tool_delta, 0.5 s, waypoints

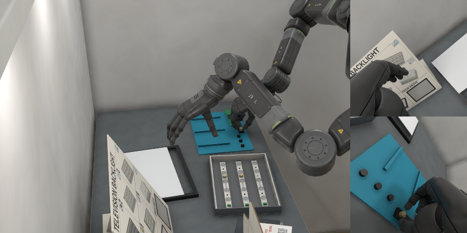R 186 999 1835, -8 96 27, -99 -5 -10, 8, tips 15 30 124, 15 63 125, 6 43 74, -10 40 66, -22 39 59. L 11 773 1382, 0 100 0, 100 0 9, 96, tips 15 12 123, 21 -106 124, 4 -106 125, -13 -107 122, -28 -104 102. Base. Camera 1827, -2 46 89, 100 5 0

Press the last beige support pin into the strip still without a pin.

R498499502499531501501t500499500i500500500m500500500r500500500l500500500 L500500500500500500500 B500500500
